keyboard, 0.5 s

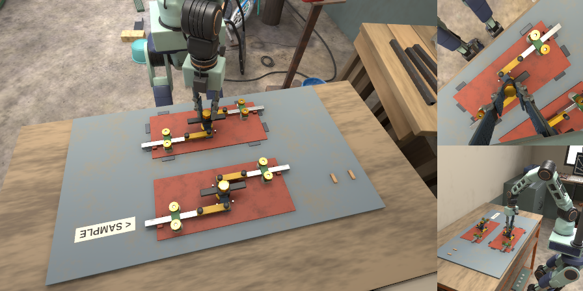R -25 516 438, 1 100 0, 98 -1 -21, 30. Base. Camera 615, 2 85 52, 100 -2 0

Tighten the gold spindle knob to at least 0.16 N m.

> k1 q31 z15
